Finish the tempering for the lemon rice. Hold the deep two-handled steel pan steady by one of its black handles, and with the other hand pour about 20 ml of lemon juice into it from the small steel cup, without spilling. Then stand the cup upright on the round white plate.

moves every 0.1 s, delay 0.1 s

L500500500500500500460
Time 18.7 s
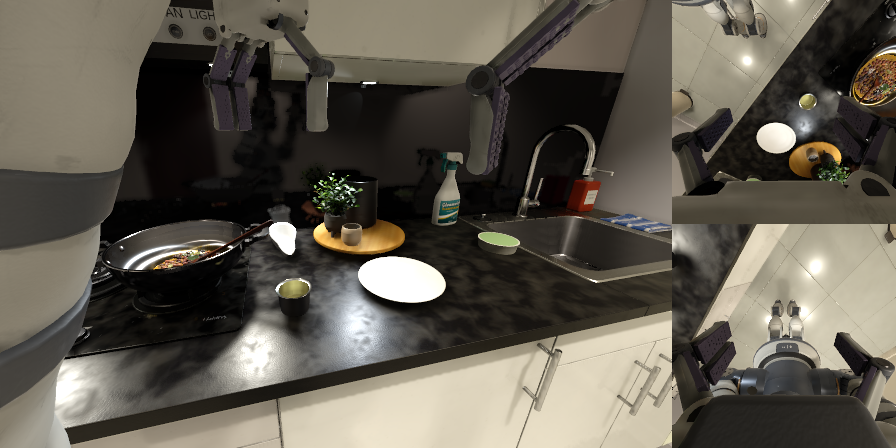C520 R536505286500600500580500440120e552478228 L480499328500600500420500560120e483476269

L500501502500499500460
L500502505500498500460
L499504512501496500500
L498507519501494500460
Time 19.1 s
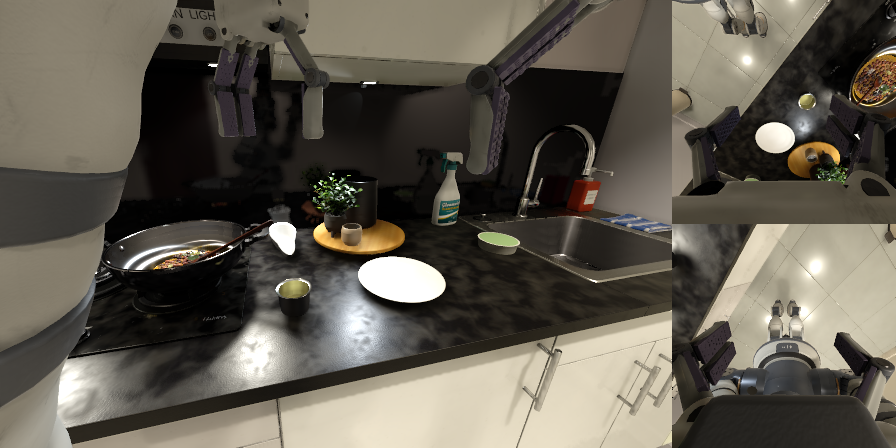C520 R536505286500600500580500440120e552478228 L480500329500600500419500558095e483476270

L497511527502491500460
L496515535502489500500
L494519542503486499500
L492523547504483499500
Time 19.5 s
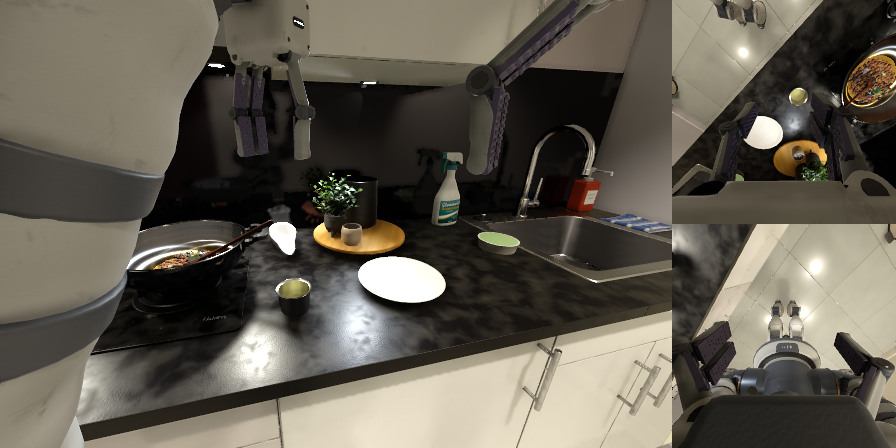C520 R536505286500600500580500440120e552478228 L479503338500600502413499550067e482477277

L491526548504482499500
L490527549505481500500
L488529548505481500500
L486531547505481499500
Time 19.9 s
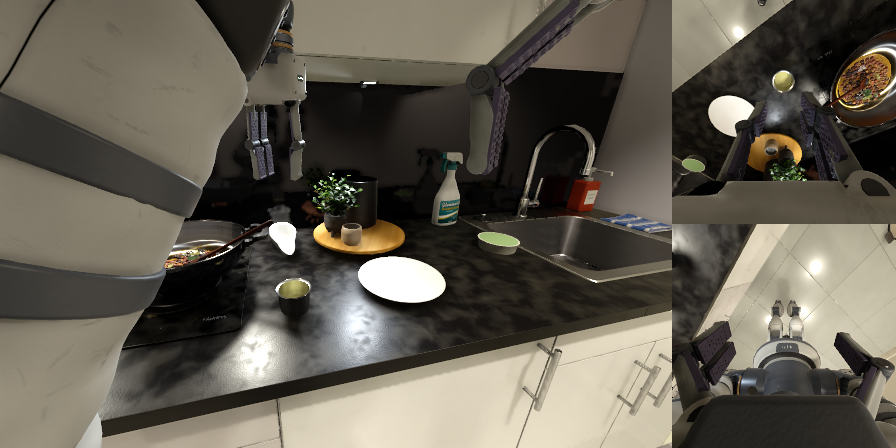C520 R536505286500600500580500440120e552478227 L475514358499600507403498525043e481482291

L484532545505481499500e497519531
L483533544505480499500
L482534543505480500500
L480534541506480500500
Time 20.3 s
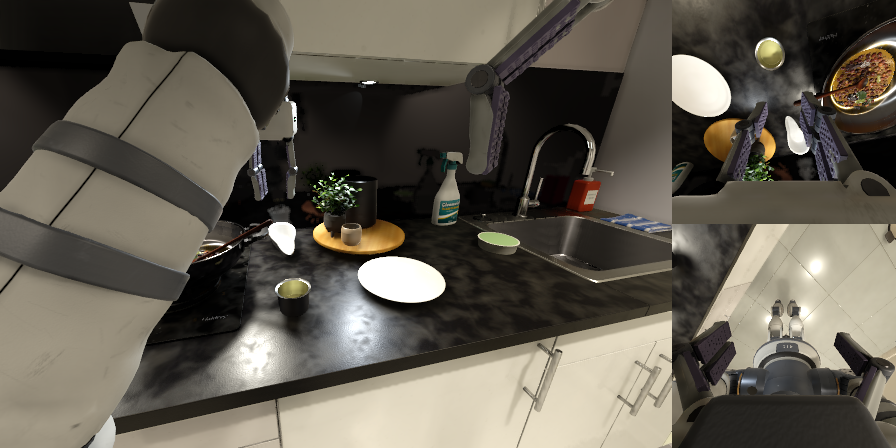C520 R536505285500600500580500440120e552478227 L470525373498599511400498503043e478489303

L478533537506481500500
L479532533506483500500
L481527527505486500500
L485521521504488500500
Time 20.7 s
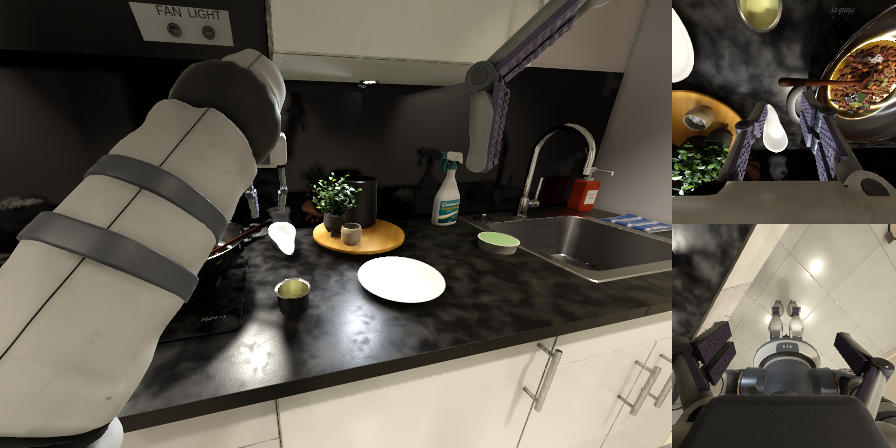C520 R536505285500600500580500440120e552478227 L461539389495598516403499476043e474497313

L488515515503491500500
L492510510503494500500
L496506506
L498502502501499500500
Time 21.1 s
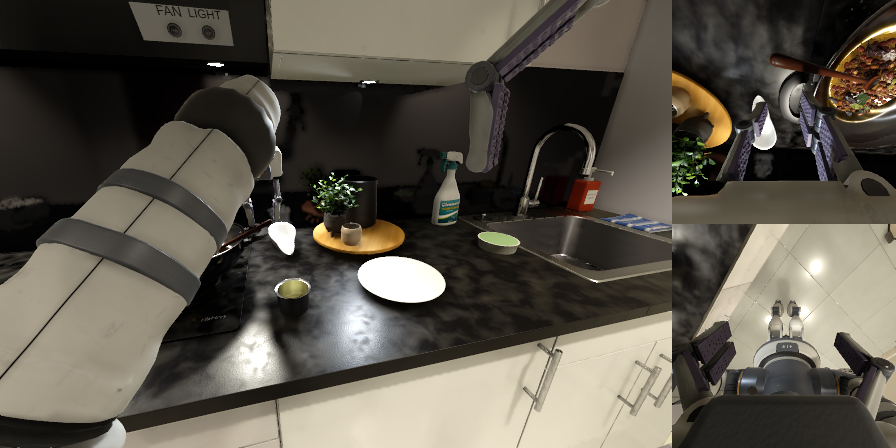C520 R536505285500600500580500440120e552478227 L457545394493598519406500465043e472501318

hold
L500500500
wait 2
L500502500
L500505501
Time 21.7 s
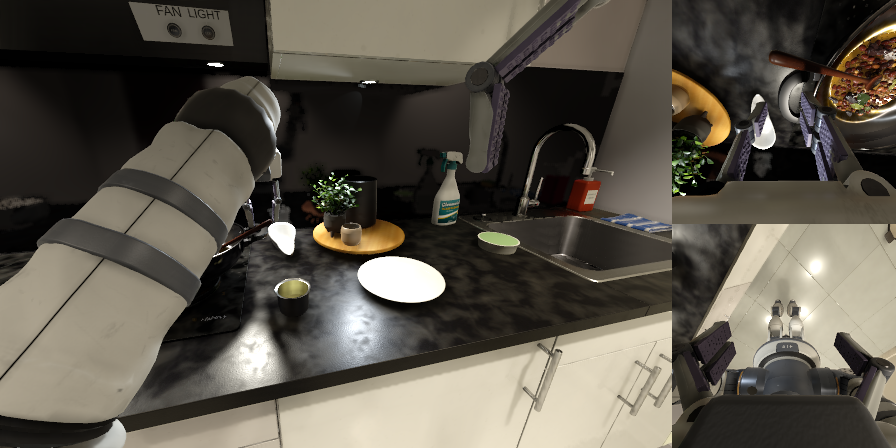C520 R536505285500600500580500440120e552478227 L457545395493598520406500465043e472501318

L500509502
L499513503
L499517503
L499520503
